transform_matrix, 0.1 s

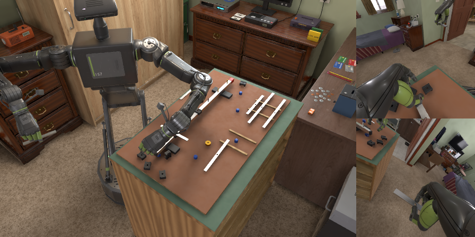R 409 -301 1009, 0 1 -100, 88 47 0, 3, tips 18 33 106, 18 58 108, 6 45 63, -10 42 56, -22 42 51. L 483 165 968, -36 -26 -90, -54 84 -2, 23, tips 16 -20 124, 15 -73 125, 6 -44 74, -10 -40 66, -21 -39 60. Base. Camera 1304 229 1926, -71 7 -70, 12 99 -3
right matrix: -0.471 0.882 0.000 0.409 0.882 0.471 0.005 -0.301 0.005 0.002 -1.000 1.009; gripper: 0.003; thumb: 0.018 0.033 0.106; index: 0.018 0.058 0.108; middle: 0.006 0.045 0.063; ring: -0.010 0.042 0.056; little: -0.022 0.042 0.051
left matrix: -0.761 -0.539 -0.361 0.483 -0.475 0.842 -0.256 0.165 0.442 -0.024 -0.897 0.968; gripper: 0.023; thumb: 0.016 -0.020 0.124; index: 0.015 -0.073 0.125; middle: 0.006 -0.044 0.074; ring: -0.010 -0.040 0.066; little: -0.021 -0.039 0.060
base: 0.000 0.000 0.000

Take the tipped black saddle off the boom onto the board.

right matrix: -0.426 0.905 -0.003 0.403 0.905 0.426 -0.002 -0.311 0.000 -0.004 -1.000 1.011; gripper: 0.000; thumb: 0.017 0.036 0.104; index: 0.019 0.052 0.104
left matrix: -0.707 -0.544 -0.452 0.484 -0.451 0.839 -0.305 0.197 0.545 -0.011 -0.839 0.957; gripper: 0.024; thumb: 0.016 -0.019 0.125; index: 0.015 -0.074 0.125; middle: 0.005 -0.044 0.074; ring: -0.011 -0.040 0.066
